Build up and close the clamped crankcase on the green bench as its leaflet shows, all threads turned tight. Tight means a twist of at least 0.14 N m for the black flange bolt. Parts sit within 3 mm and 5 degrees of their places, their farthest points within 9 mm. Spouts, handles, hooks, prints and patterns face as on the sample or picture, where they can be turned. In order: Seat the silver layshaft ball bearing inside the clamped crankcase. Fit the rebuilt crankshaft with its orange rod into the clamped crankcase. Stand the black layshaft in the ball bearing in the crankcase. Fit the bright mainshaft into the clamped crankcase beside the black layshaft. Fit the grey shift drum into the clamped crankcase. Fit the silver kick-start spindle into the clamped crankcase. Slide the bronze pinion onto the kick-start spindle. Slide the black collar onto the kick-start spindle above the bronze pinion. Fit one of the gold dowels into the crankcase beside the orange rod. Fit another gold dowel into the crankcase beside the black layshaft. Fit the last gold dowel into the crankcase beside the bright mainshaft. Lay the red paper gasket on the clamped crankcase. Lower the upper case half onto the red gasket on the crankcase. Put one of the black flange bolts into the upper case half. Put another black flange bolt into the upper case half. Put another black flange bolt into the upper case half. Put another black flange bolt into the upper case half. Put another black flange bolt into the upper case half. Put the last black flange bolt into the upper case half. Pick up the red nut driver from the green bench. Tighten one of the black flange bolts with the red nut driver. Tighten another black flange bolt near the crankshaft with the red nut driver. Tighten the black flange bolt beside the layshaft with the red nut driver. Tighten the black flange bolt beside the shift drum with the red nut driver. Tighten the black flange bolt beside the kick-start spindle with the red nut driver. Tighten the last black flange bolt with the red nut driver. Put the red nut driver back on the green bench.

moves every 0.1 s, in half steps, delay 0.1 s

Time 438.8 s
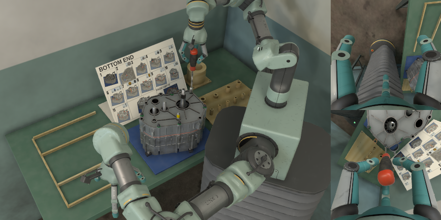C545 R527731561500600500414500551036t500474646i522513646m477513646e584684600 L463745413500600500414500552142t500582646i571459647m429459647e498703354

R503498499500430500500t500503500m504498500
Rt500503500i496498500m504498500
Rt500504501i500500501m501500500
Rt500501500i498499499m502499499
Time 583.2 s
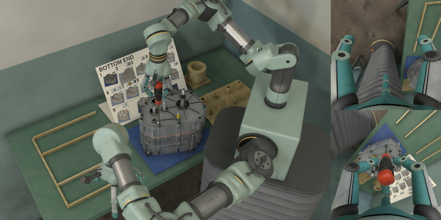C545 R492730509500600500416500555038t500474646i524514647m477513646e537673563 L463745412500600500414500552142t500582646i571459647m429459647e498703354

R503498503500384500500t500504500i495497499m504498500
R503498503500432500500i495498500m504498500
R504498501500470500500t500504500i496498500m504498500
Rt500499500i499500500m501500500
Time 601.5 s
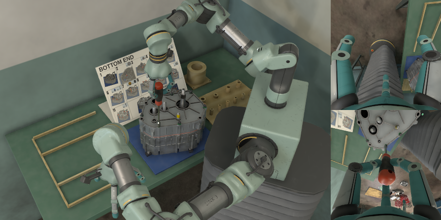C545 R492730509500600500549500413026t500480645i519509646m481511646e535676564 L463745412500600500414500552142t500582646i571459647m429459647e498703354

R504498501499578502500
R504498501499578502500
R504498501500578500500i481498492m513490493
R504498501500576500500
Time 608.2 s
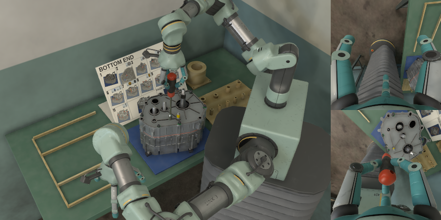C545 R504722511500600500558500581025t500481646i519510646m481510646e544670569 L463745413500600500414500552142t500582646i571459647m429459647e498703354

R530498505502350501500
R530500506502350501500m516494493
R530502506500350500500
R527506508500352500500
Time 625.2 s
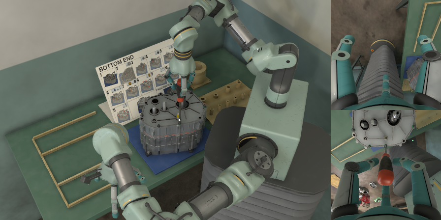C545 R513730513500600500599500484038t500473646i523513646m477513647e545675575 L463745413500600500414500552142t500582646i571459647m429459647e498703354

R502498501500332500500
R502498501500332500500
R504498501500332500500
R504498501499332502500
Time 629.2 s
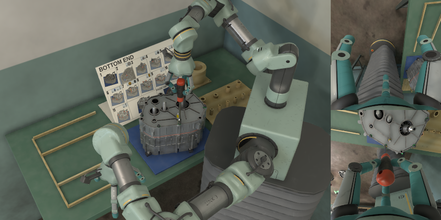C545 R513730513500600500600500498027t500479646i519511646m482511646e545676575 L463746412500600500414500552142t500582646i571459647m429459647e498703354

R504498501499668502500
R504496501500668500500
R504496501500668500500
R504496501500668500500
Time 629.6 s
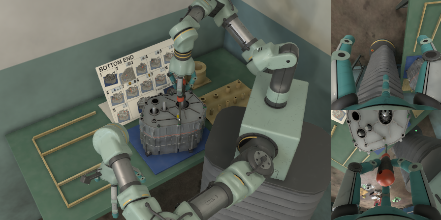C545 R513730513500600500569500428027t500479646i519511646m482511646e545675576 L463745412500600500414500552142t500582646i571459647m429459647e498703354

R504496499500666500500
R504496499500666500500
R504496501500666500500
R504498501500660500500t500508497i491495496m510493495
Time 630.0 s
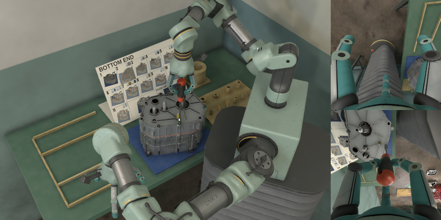C545 R513730513500600500488500401027t500479646i519511646m482511646e544676576 L463746412500600500414500552142t500582646i571459647m429459647e498703354

R502498501499618502500t500503499i497498499m503498499
R502496501499570502500t500499500i501500500m499500500
Rt500498500i502501500m498501500
R504498501t500497500i503502500m497501500
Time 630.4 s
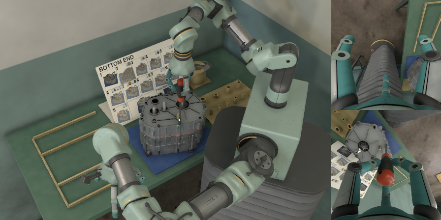C545 R513730513500600500432500427031t500477647i520512647m480512647e544677576 L463745412500600500414500552142t500582646i571459647m429459647e498703354

Rt500497500m498501500
Rm498501500
hold
R504498501500492500500m499501500
R504498501500450500500i501500500
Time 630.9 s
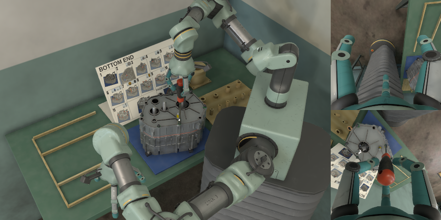C545 R513730513500600500431500428036t500474647i522513647m478513647e544677576 L463745412500600500414500552142t500582646i571459647m429459647e498703354

R504498501500402500500
R504498501500362500500
R504498501500344500500t500499500
R504498501500336500500
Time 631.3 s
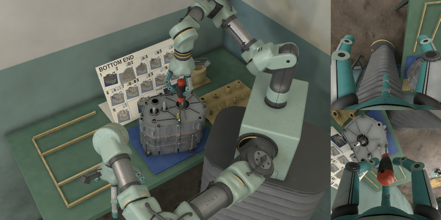C545 R513730513500600500474500403037t500474647i523513647m477513647e544677576 L463746412500600500414500552142t500582646i571459647m429459647e498703354

R502498501500334500500
R502498501500334500500
R502498501500332500500
R504498501502332501500
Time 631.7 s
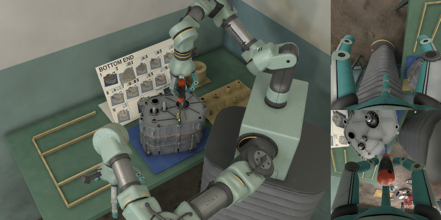C545 R513730513500600500549500413038t500473647i523513647m477513647e545676576 L463745413500600500414500552142t500582646i571459647m429459647e498703354

R504498501502332501500
R504498501500332500500
R504498501500332500500
R504498501500332500500
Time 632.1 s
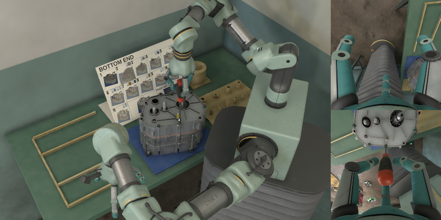C545 R513730513500600500600500495038t500473647i523513647m477513647e545675575 L463745412500600500414500552142t500582646i571459647m429459647e498703354

R504498501500334500500
R504498501500334500500
R504498501500334500500
R502498501500332500500
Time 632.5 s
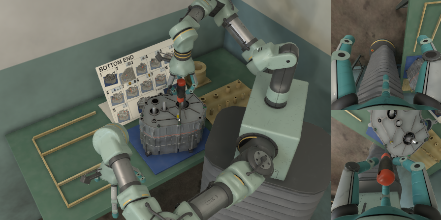C545 R513730513500600500566500575038t500473647i523513647m477513647e545675575 L463745412500600500414500552142t500582646i571459647m429459647e498703354

R504498501500332500500
R504498501500332500500
R504498501500332500500
R504498501500332500500
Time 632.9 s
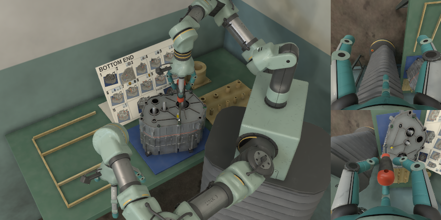C545 R513730513500600500483500599038t500473647i523513647m477513647e546674575 L463745412500600500414500552142t500582646i571459647m429459647e498703354

R502498501500332500500
R502498501500332500500
R502498501500334500500
R504498501500334500500
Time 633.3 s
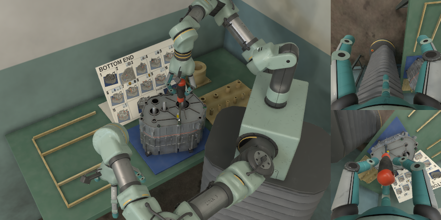C545 R513730513500600500412500548038t500473647i523513647m477513647e546674575 L463745412500600500414500552142t500582646i571459647m429459647e498703354

R504498501500342500500t500505500i496498500m504497500
R504498501500382500500m505497500
R504498501500430500500t500506500i496498500
Rt500502500m502499500
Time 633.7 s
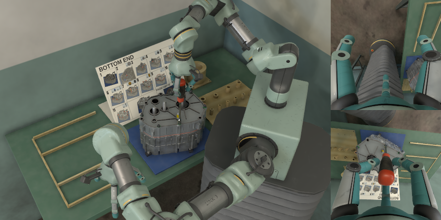C545 R513730513500600500404500473031t500477647i521512647m480511647e546674575 L463745412500600500414500552142t500582646i571459647m429459647e498703354

Rt500504498i494497497m506497497
Rt500508496i489494495m512494494
Rt500511495i486492493m515492492
Rt500510496
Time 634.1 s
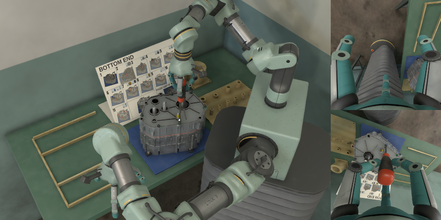C545 R513730513500600500406500465028t500478646i520511646m481511647e546674575 L463746412500600500414500552142t500582646i571459647m429459647e498703354

hold
Rm513493494
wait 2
R504498501500550500500
R504498501500600500500
R504496501500642500500e501498498
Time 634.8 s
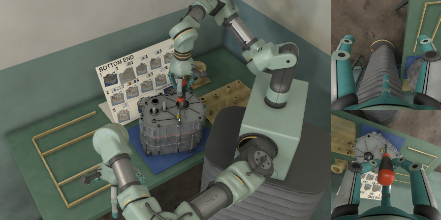C545 R513731513500600500403500475027t500479646i520511646m481511646e546674575 L463745412500600500414500552142t500582646i571459647m429459647e498703354

R502496501500658500500
R502496501500664500500
R502496501499666502500
R504496501499666502500
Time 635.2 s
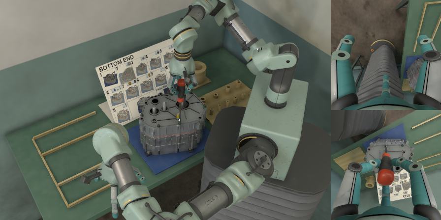C545 R513730513501600500416500555027t500479646i520511646m481511646e546674575 L463746412500600500414500552142t500582646i571459647m429459647e498703354

R504496501499666502500
R504496501500668500500
R504496501500668500500
R504496501500668500500
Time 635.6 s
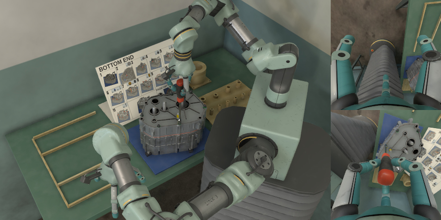C545 R513730513500600500479500598027t500479646i520511646m481511646e546674575 L463745413500600500414500552142t500582646i571459647m429459647e498703354

R504496501499668502500
R504496501499668502500
R504496501499668502500e500500500
R504496501500668500500
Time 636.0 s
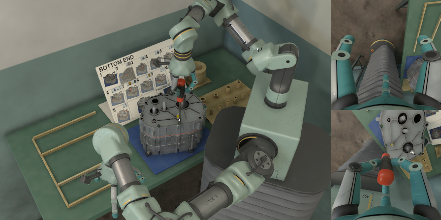C545 R513730513500600500564500577027t500479646i520511646m481511646e545675575 L463746412500600500414500552142t500582646i571459647m429459647e498703354

R504496501500668500500
R502496501500666500500
R502496501500666500500
R502498501500666500500
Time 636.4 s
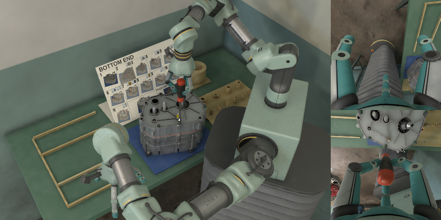C545 R513730513500600500600500498027t500479646i520511646m481511646e545675575 L463745413500600500414500552142t500582646i571459647m429459647e498703354

R504498501500668500500
R504498499499668502500
R504496499499668502500i486494494
R504496501499668502500
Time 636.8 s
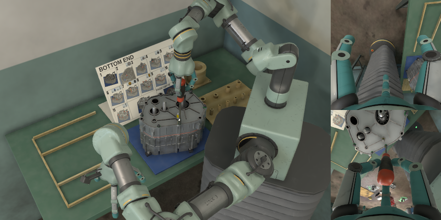C545 R513731513500600500561500421027t500479646i520511646m481511646e545676575 L463745412500600500414500552142t500582646i571459647m429459647e498703354

R504496501498668499500e497504501
R504498501498668499500
R504498501498660499500t500507497i489495495m510495495
R504498501500618500500t500502499i496498499m504498499
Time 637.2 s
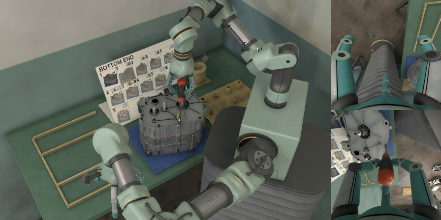C545 R513730513500600500476500403027t500479646i520511646m481511646e544677576 L463745413500600500414500552142t500582646i571459647m429459647e498703354

Rt500499500i501500500m499500500
Rt500498500i502501500m498501500
R502498501500510500500t500497500i503502500m497502500
hold
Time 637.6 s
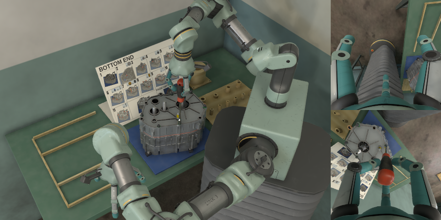C545 R513730513500600500432500427032t500477646i522512646m479512647e544677576 L463745412500600500414500552142t500582646i571459647m429459647e498703354

Rt500498500i501501500
R504498501t500498500m499501500
R504498501500492500500
R504498501500450500500
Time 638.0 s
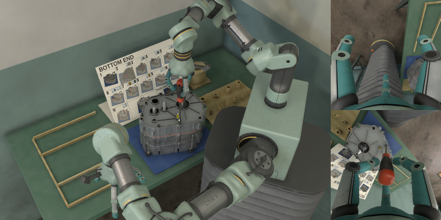C545 R513730513500600500431500427036t500474646i523513646m477513647e544677576 L463746412500600500414500552142t500582646i571459647m429459647e498703354

R504498501500402500500m499500500
R504498501500362500500
R504498501500344500500
R504498501500336500500t500499500
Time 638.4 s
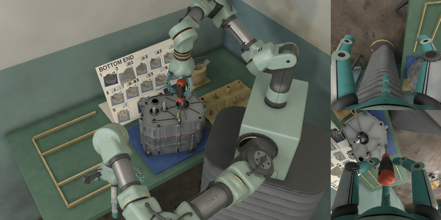C545 R513731513500600500485500401037t500474646i523513646m477513647e544677576 L463746412500600500414500552142t500582646i571459647m429459647e498703354

R504498501500334500500
R504498501500332500500
R504498501500332500500
R504498501500332500500
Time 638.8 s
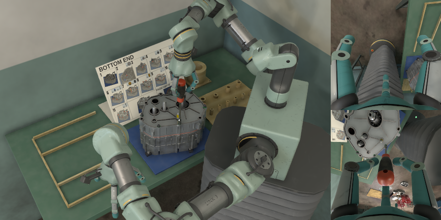C545 R513731513500600500567500426038t500473646i523513646m477513647e545676575 L463745412500600500414500552142t500582646i571459647m429459647e498703354

R502498501500332500500
R502498501500332500500
R502498501500332500500
R504498501500334500500
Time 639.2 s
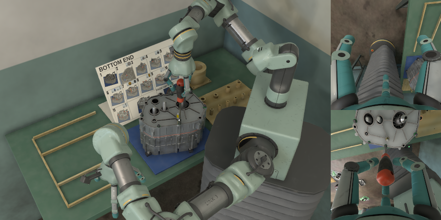C545 R513731513500600500600500496038t500473646i523513646m477513647e545675575 L463745412500600500414500552142t500582646i571459647m429459647e498703354

R504498501500334500500
R504498501500334500500
R504498501500332500500
R504498501500332500500
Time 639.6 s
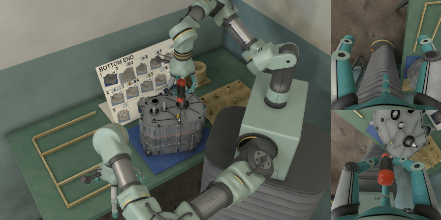C545 R513731513500600500566499575038t500473646i523513646m477513647e545675575 L463745412500600500414500552142t500582646i571459647m429459647e498703354

R504498501500332500500
R504498501500332500500
R504498501500332500500
R502498501500332500500
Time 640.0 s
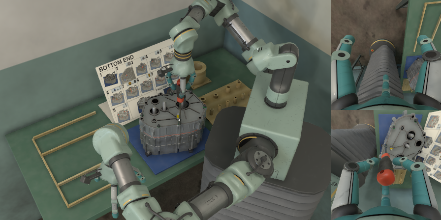C545 R513731513500600500471500596038t500473646i523513646m477513647e546674575 L463745412500600500414500552142t500582646i571459647m429459647e498703354

R502498501500332500500
R502498501500334500500
R504498501500334500500
R504498501500334500500
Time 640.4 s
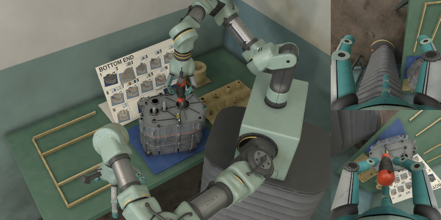C545 R513731513500600500412500548038t500473646i523513646m477513647e546674575 L463745412500600500414500552142t500582646i571459647m429459647e498703354

R504498501500340500500t500503500i497498500m504498500
R504498501500382500500t500504500i496498500m505498500
R504498501500430500500t500504500i496498500m505498500
Rt500504500i496498500m504498500
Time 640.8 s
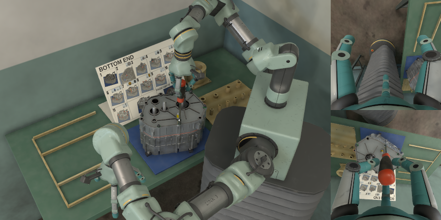C545 R513731513500600500405500469031t500476646i520512647m480512647e546674575 L463745413500600500414500552142t500582646i571459647m429459647e498703354

Rt500501500i499499499m502499499
Rt500504498i494496497m507496497
Rt500508496i489493494m512493494
Rt500510496i486492494m514492493
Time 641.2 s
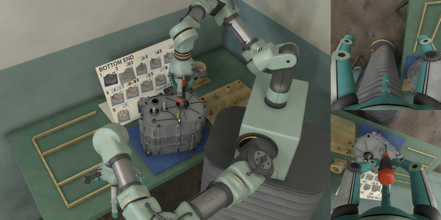C545 R513731513500600500406500465028t500477646i519511646m482511646e546674575 L463746413500600500414500552142t500582646i571459647m429459647e498703354

Rt500510496i487493494
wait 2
R504496501500544500500
R502496501500590500500
R502496501500628500500
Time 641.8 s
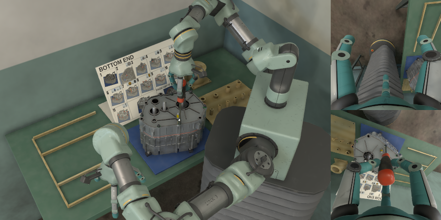C545 R513731513500600500405500468028t500477646i518511646m482511646e546674575 L463745412500600500414500552142t500582646i571459647m429459647e498703354

R502498501500644500500e499498497
R504496501500648500500
R504496501500650500500
R504496501500650500500
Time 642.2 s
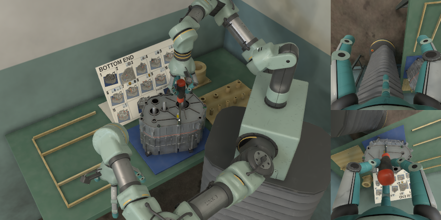C545 R513731513500600500407500538028t500477646i519511646m482511646e546674575 L463746412500600500414500552142t500582646i571459647m429459647e498703354

R504496501500650500500
R504496501499650502500
R504496501499652502500
R504496501499652502500
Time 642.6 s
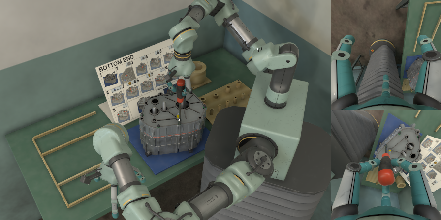C545 R513731513500600500463500593028t500477646i519510646m482511646e546674575 L463745413500600500414500552142t500582646i571459647m429459647e498703354

R504496501500652500500
R504496501500650500500
R502496501500650500500
R502496501500650500500
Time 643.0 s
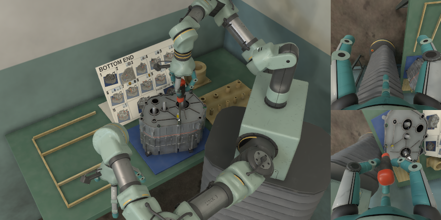C545 R513731513500600500542500591028t500477646i519510646m482511646e545675575 L463745413500600500414500552142t500582646i571459647m429459647e498703354

R504498501499652502500m512491493
R504498501499652502500e500500500
R504498501500644500500
R504496501500606500500
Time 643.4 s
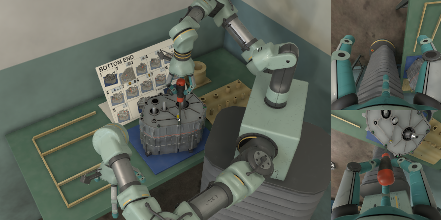C545 R513731513500600500595500533028t500477646i518510646m482510646e545675576 L463746412500600500414500552142t500582646i571459647m429459647e498703354

R504496501500562500500t500508497m510494496
Rm511494496
Ri491495496m511494495
hold
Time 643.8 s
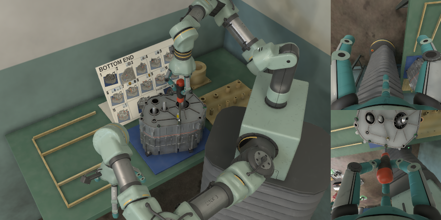C545 R513730513500600500599500487021t500480645i514509644m485509645e545675575 L463745412500600500414500552142t500582646i571459647m429459647e498703354

Rm511492494
R502504501500504500500t500509497i490494496
R504502501500522500500t500509496i490494495m512492494
R504500501500546500500
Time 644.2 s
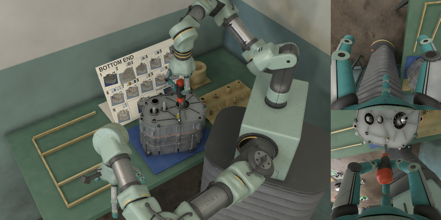C545 R513730513500600500599500486021t500479645i514508644m485510645e545675575 L463746413500600500414500552142t500582646i571459647m429459647e498703354

R504500501500564500500
R504500501500572500500
R502500501500576500500
R502500501500578500500
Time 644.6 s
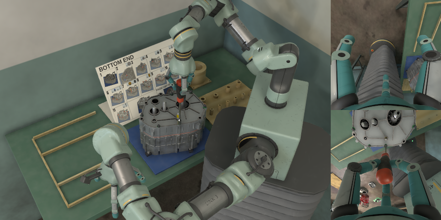C545 R513730513500600500591500459021t500479645i514508644m485510645e545675575 L463745412500600500414500552142t500582646i571459647m429459647e498703354

R502500501500578500500
R504500501500578500500
R504500501500578500500
R504500501500578500500
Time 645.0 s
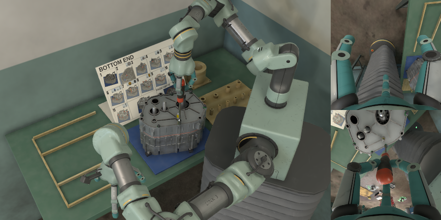C545 R513730513500600500563500422022t500478645i515508645m486511645e545676575 L463745412500600500414500552142t500582646i571459647m429459647e498703354

R504500501500578500500
R502500501500578500500t500511496i487495494m510489494
R502500501500578500500
R504500501500578500500
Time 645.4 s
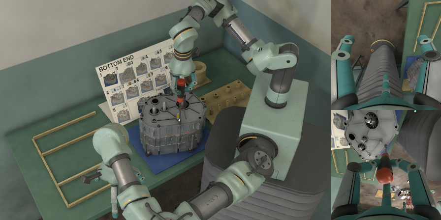C545 R513730513500600500526500403021t500479645i515507644m486511645e544676575 L463745412500600500414500552142t500582646i571459647m429459647e498703354

R504500501500578500500
R504500501500578500500m509488494
R504500501500578500500i486497494m507486494
R503500503500576500500i484497493m505485494
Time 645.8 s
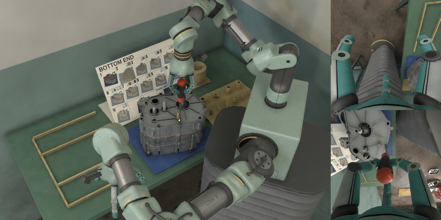C545 R513730513500600500490500400023t500478646i517507645m489513645e544677575 L463745412500600500414500552142t500582646i571459647m429459647e498703354

R503500503499556502500
R504498501500480500500i484498493m504483494
hold
Ri482499493m503481494
